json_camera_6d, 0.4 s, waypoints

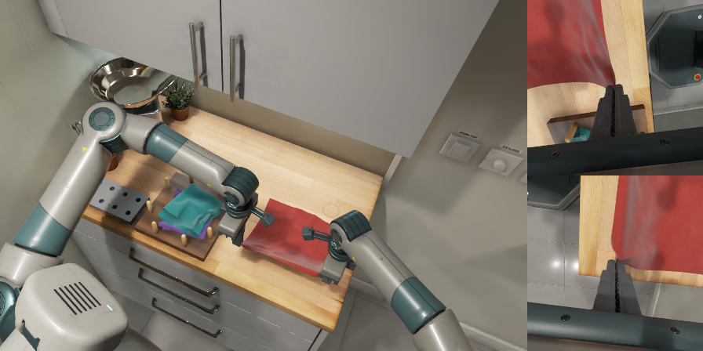R 170 272 1043, -6 60 80, 44 -71 56, 2. L -72 180 1093, -7 60 79, -43 70 -57, 2. Base. Camera 1092, 6 -61 -79
{"right": {"position": [0.170, 0.272, 1.043], "rotation": [-0.899, -0.380, 0.220, 0.435, -0.705, 0.560], "gripper": 0.002}, "left": {"position": [-0.072, 0.180, 1.093], "rotation": [0.900, 0.381, -0.213, -0.431, 0.701, -0.568], "gripper": 0.002}, "base": [0.000, 0.000, 0.000]}

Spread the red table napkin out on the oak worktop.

{"right": {"position": [0.153, 0.287, 1.001], "rotation": [-0.899, -0.379, 0.221, 0.435, -0.700, 0.567], "gripper": 0.003}, "left": {"position": [-0.089, 0.192, 1.053], "rotation": [0.900, 0.381, -0.213, -0.431, 0.700, -0.569], "gripper": 0.004}, "base": [0.000, 0.000, 0.000]}
